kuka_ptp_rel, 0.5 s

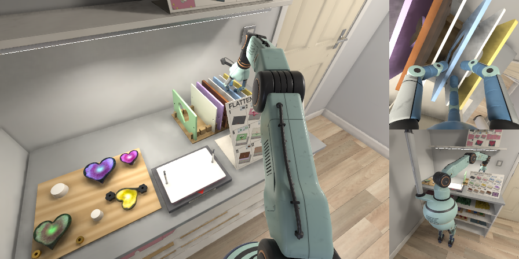R joints 31 57 38 14 66 52, 662 -351 1045, 31 2 -95, 6 -100 0, 28, tips 0 -22 146, 20 11 146, -19 11 146. Torso joints 308. Base. Head -27 46. Camera 42 174 1561, 62 -31 -72, -45 -89 0

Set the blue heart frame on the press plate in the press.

PTP_REL {A1 -0.36, A2 1.77, A3 -0.88, A4 -0.04, A5 -0.95, A6 0.15}
GRIP(28.2)
